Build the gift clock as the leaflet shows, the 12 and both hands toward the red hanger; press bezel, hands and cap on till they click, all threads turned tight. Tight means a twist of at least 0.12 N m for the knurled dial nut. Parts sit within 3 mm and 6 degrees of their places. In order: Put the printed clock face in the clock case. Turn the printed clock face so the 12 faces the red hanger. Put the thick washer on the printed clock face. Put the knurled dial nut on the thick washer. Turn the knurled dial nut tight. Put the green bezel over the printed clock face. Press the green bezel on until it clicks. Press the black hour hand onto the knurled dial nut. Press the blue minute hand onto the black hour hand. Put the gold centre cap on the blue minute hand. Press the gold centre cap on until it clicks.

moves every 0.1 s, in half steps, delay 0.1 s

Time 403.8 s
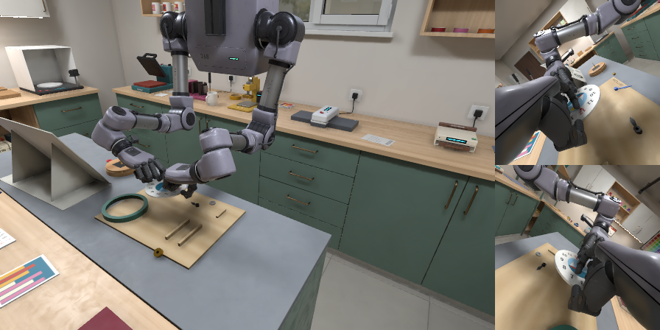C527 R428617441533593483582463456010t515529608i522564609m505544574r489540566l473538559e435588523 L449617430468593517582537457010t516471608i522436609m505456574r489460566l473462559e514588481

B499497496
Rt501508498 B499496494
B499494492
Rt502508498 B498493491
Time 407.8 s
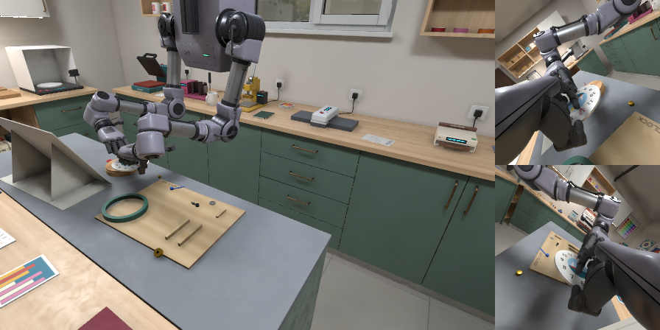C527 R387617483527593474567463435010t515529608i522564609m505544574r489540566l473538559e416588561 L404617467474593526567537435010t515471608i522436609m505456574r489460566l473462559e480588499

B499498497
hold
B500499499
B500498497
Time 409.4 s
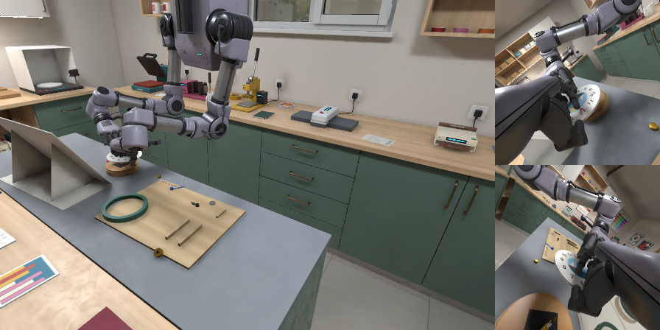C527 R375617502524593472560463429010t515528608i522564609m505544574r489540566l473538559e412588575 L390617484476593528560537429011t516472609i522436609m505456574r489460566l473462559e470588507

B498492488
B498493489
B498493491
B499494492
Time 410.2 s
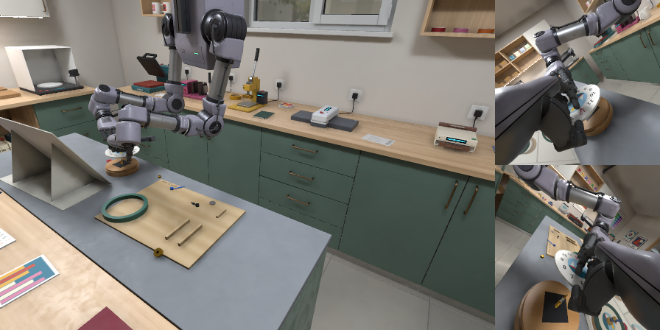C527 R370617511523593470556463426010t516528608i522564609m505544574r489540566l473538559e411588583 L384617492478593529556537426010t515472608i522436609m505456574r489460566l473462559e465588512

B500498497
Rt500508498 B499496495
B498494492
B498492490
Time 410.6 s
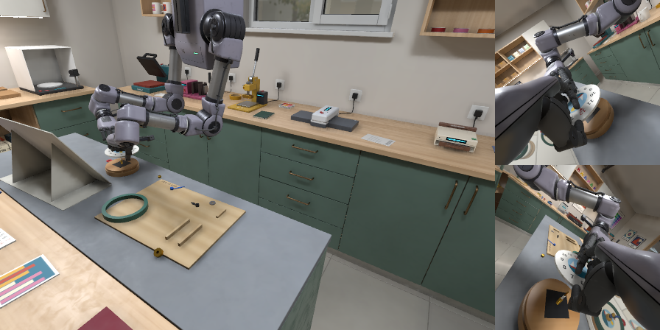C527 R369617512522593470555463425010t515529608i522564609m505544574r489540566l473538559e410588584 L383617494478593529556537425010t515472608i522436609m505456574r489460566l473462559e464588512

B498491488
B498491488
Rt502507498 B498492488
B498493490
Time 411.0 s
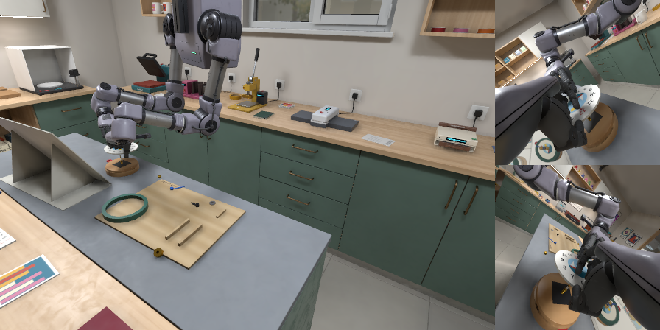C527 R366617519521593469553463424010t515529608i522564609m505544574r489540566l473538559e410588589 L379617500479593530553537424010t515472608i522436609m505456574r489460566l473462559e460588516

B498494492
B499496495
hold
hold
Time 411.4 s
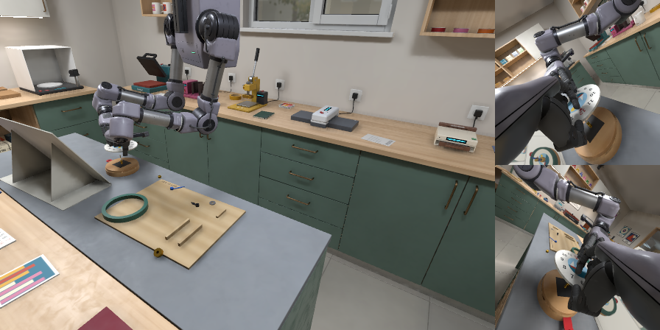C527 R364617524521593469551463422010t516529608i522564609m505544574r489540566l473538559e409588593 L377617505480593531551537422010t515472608i522436609m505456574r489460566l473462559e458588518

hold
Lt500493498
Rt501508498
hold
Lt501493498
hold
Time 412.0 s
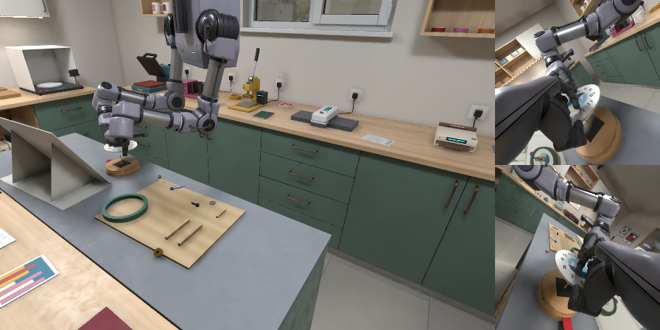C527 R364617524521593469551463422010t516529608i522564609m505544574r489540566l473538559e409588593 L377617505480593531551537422010t515472608i522436609m505456574r489460566l473462559e458588518

hold
R501508492 L496510501
R501520486500498500500 L493520495
R497528481 L492526490
R496530479 L490530490t502493498
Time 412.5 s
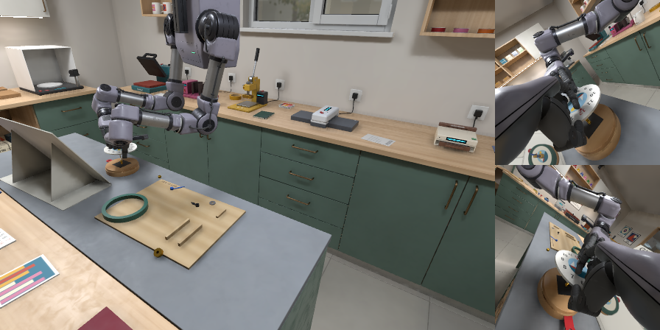C527 R364620523521593469551463423010t516529608i522564609m505544574r489540566l473538559e409588592 L376620503480593531551537422011t515472608i522436609m505456574r489460566l473462559e458588517

R499532485t500508498 L493534497
R502534490 L496534499
R503530494 L497530504
R503524496 L497524506
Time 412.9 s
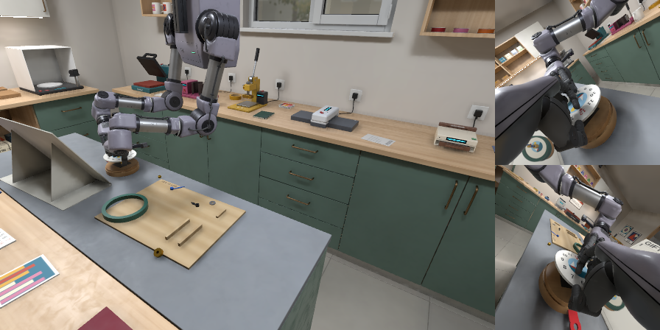C527 R363626521521593469551463423010t515529608i522564609m505544574r489540566l473538559e407588591 L375626501480593531551537422011t516472608i522436609m505456574r489460566l473462559e458588514

R503516496 L497516506
R503510494 L499510506
R503504494 L497506504
hold
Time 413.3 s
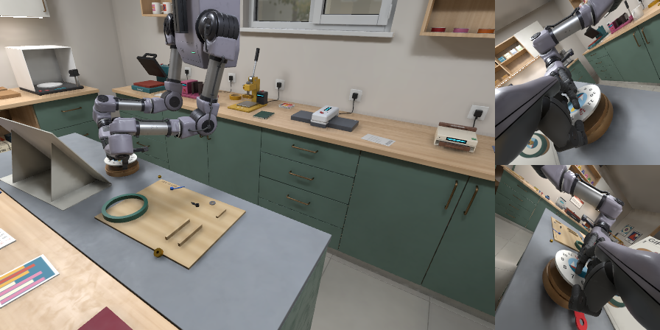C527 R363630521521593469551463423009t515529608i522564609m505544574r489540566l473538559e407588591 L375630501480593531551537422011t516472608i522436609m505456574r489460566l473462559e458588514

Rt502507498 Lt500492498
L497498506
hold
Rt501506499
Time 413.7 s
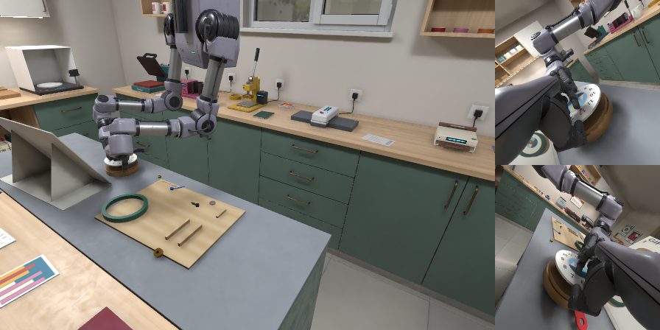C527 R363630521521593469551463423009t516529608i522564609m505544574r489540566l473538559e407588592 L375631501480593531551537422011t515472608i522436609m505456574r489460566l473462559e458588514

hold
hold
R503500494
L497500506
R503502494t500507498 L497502504t502492498
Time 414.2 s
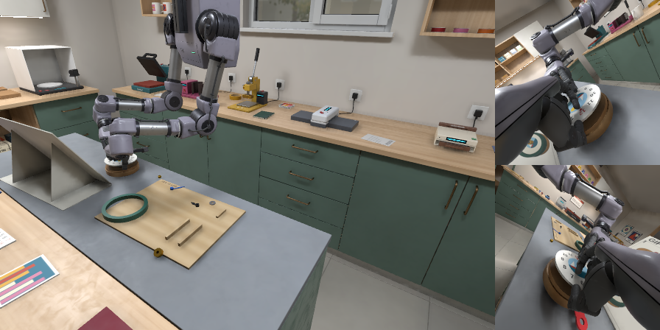C527 R363631521521593469551463423010t516529608i522564609m505544574r489540566l473538559e407588591 L375631501480593531551537422011t515472608i522436609m505456574r489460566l473462559e458588514

R503504494 L497504504
L497504506
R503502494
Rt500506498
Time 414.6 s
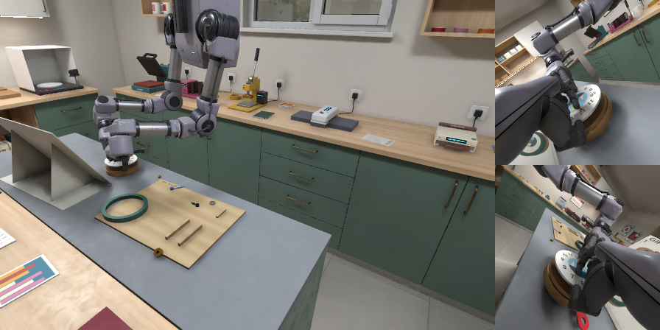C527 R363631521521593469551463423010t516529608i522564609m505544574r489540566l473538559e407588591 L375631501480593531551537422010t516472608i522436609m505456574r489460566l473462559e458588514

L497500506
hold
hold
R503504494 L497504506
R503508494 L497510506
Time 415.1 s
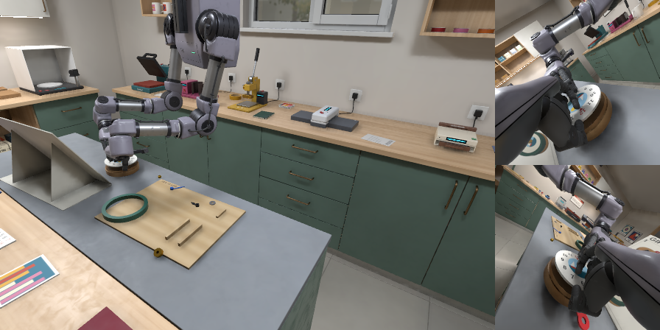C527 R363632521521593469551463423010t515529608i522564609m505544574r489540566l473538559e407588591 L375632501480593531551537422010t516472608i522436609m505456574r489460566l473462559e458588514

R503512494 L497512506
R503512496t501507498 L497510504t500492498
R500508500 L500508500
R495504503 L505506495
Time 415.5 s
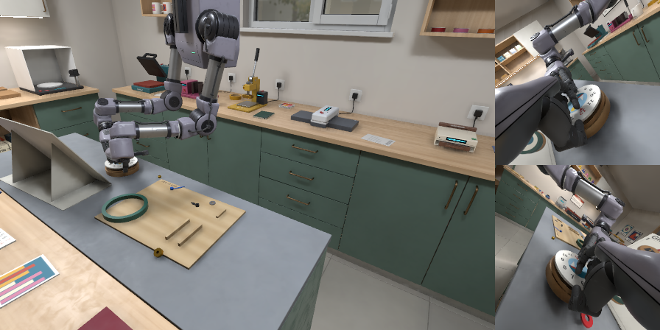C527 R363634521521593469551463423010t515528608i522564609m505544574r489540566l473538559e406588592 L375634501480593531551537422010t516472608i522436609m505456574r489460566l473462559e458588513

R492502509t501506499 L506502491
R491498513 L509500487t501496499
R491492515t501502500 L509494487t501499499
R494484511t500497501 L509484487t500504501
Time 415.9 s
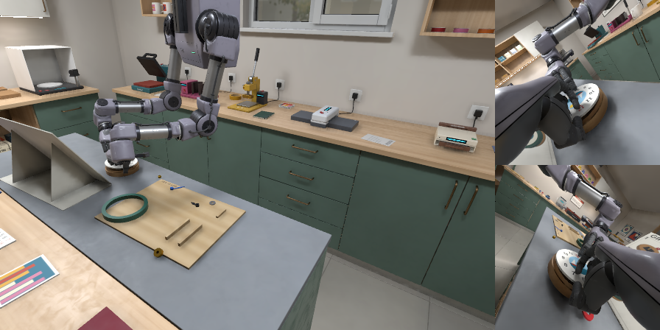C527 R361635523521593469551463423004t516535607i522564609m505544574r489540566l473538559e405588593 L376635499480593531551537422003t516465607i522436609m505456574r489460566l473462559e459588511

R491470513t499495501 L514468480500498500500t499506502
R489460516502500500500t499494501 L526456468500496500500t499506502
R489466516504500503500 L547458448500490500500
R491478513506500503500 L562466428500486500500
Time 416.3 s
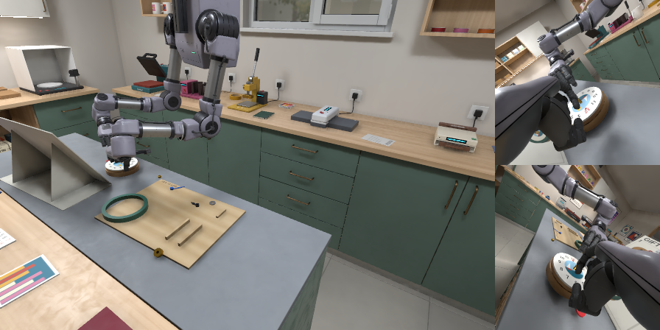C527 R359628526520593469551463422008t516531608i522564609m505544574r489540566l473538559e404588596 L380628495479593530552537423008t515469608i522436609m505456574r489460566l473462559e463589508

R494484511506500503500 L574470418500484500500
R491486513507500503500 L575470416500482500500
R491486515507500503500 L577472417500480498500
R489484514507500505500 L577472415498480498500
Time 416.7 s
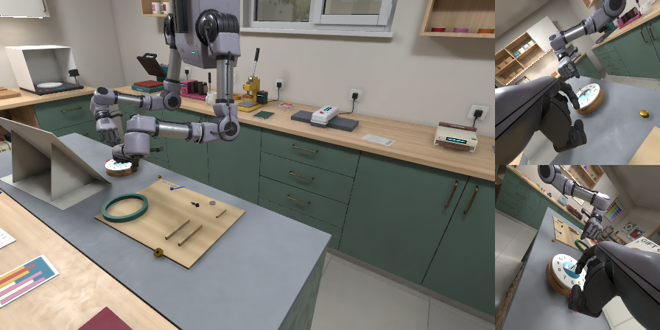C527 R357624529518595474552468421010t515529608i522564609m505544574r489540566l473538559e404588597 L394621478476593527561536429010t515471608i522436609m505456574r489460566l473462559e484586492

R489486514507500505500 L577472415498482500500
R491486513507500503500 L577470415500482500500
R491486513507500503500 L575470416500480500500
R490486512507500505500 L573472418500482500500
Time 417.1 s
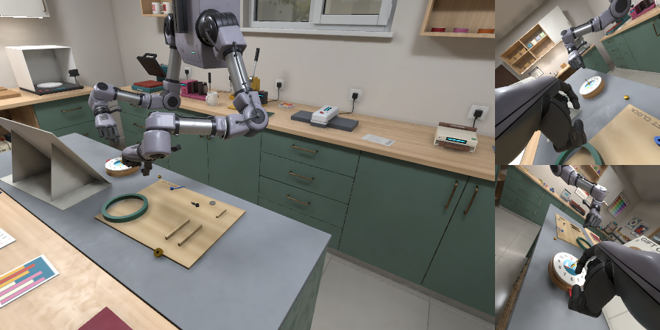C527 R355621533515597479553474419010t515529608i522564609m505544574r489540566l473538559e403588597 L411615459474594522571535439010t515471608i522436609m505456574r489460566l473462559e509570471

R492488511506500503500 L562476428500484500500
R494488509506500503500 L552480441500486500500
R495492507 L536486458500490500500
R497496506 L526492470500494498500
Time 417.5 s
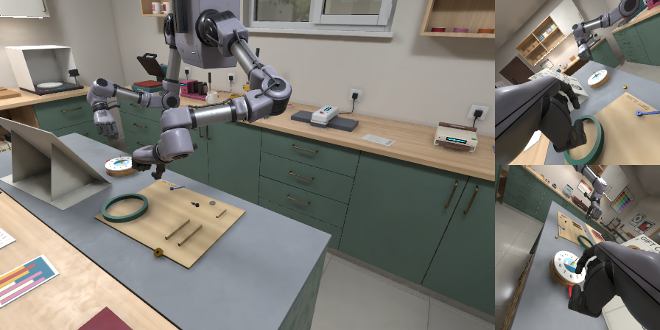C527 R353618535512598483554479418010t515529608i522564609m505544574r489540566l473538559e402588597 L425609443471594519578534448010t515471608i522436609m505456574r489460566l473462559e522546456

R497498504502500500500 L513496486
L505498495
L502500498
hold
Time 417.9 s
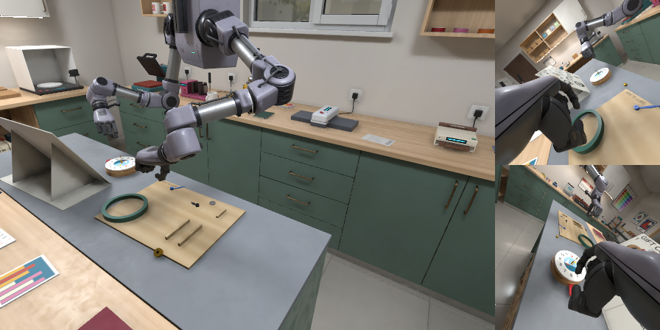C527 R353618536511598484554481418010t515529608i522564609m505544574r489540566l473538559e401588597 L428608439471594518580534450010t515471608i522436609m505456574r489460566l473462559e524539453

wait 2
Rt500499502i500503502m500500501
Rt499487511i502519507m500504513r500500506l500500502
Rt499464515i504542506m500528535r500510529l501499515
Rt500444503i505553499m500567537r497549547l496522541
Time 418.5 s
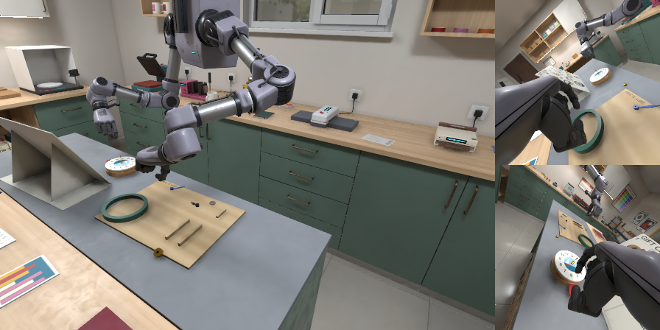C527 R353618536511598484554481418015t515526611i523569612m505544577r489540567l473537559e401588597 L429608439471594518580534450010t515471608i522436609m505456574r489460566l473462559e524539453

Rt501450492i504544491m500584517r493585532l487564538
Rt501466484i503529488r493576511l482586507
Ri502515491m500529490r496545491l485568483
Rt500494494m500509495r498516492
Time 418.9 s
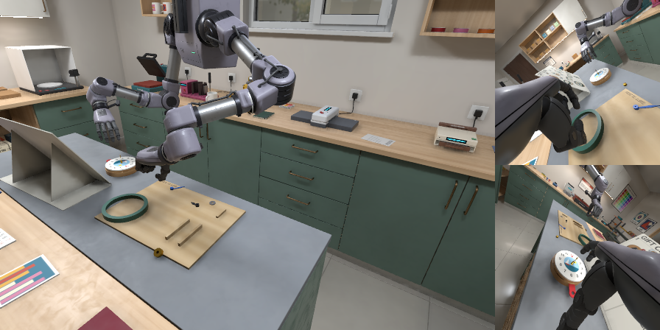C527 R353618536511598484554481418096t515472615i528622611m505616613r484601615l466575605e401588597 L429608439471594518580534450010t515471608i522436609m505456574r489460566l473462559e524539453

Rr499510494l498508491
hold
B497503504
Rr500501499 B490510516
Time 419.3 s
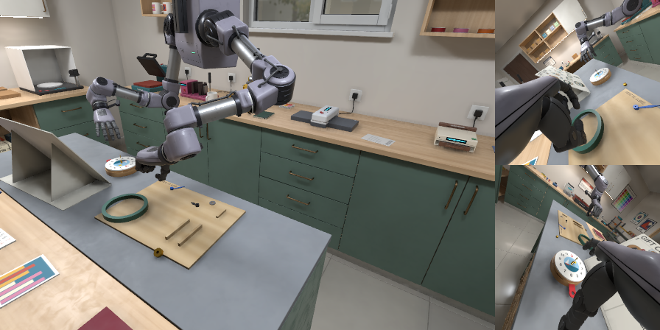C527 R353618536511598484554481418096t515463607i529632604m505633605r481632603l455624583e401588597 L429608439471594518580534450010t515471608i522436609m505456574r489460566l473462559e524539453

B479521532
B469530547
R506502499 B463536556
B459539561
